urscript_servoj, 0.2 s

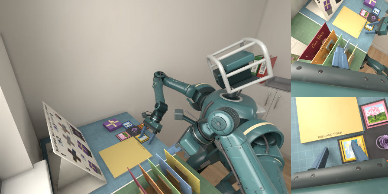R joints 107 45 -114 129 -118 58 67, 433 -102 20, 47 24 -85, 47 -88 1, 64. L joints 75 59 -28 120 -81 101 14, 407 226 245, 42 -41 -81, -70 -71 -1, 0. Torso joints 246. Base. Camera 576 592 624, -18 -89 -42, -98 18 3
servoj([1.8684, 0.7821, -1.9812, 2.2599, -2.0623, 1.0128, 1.1628]) # right
rq_move(106) # right
servoj([1.3081, 1.0253, -0.4904, 2.0881, -1.4217, 1.7665, 0.2496]) # left
rq_move(255) # left
set_torso([0.246])
set_base([0.000, 0.000, 0.0000])

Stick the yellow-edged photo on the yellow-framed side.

servoj([1.9029, 0.7893, -1.9945, 2.2587, -2.0247, 0.9911, 1.1396]) # right
rq_move(199) # right
servoj([1.3065, 1.0263, -0.4902, 2.0898, -1.4220, 1.7653, 0.2499]) # left
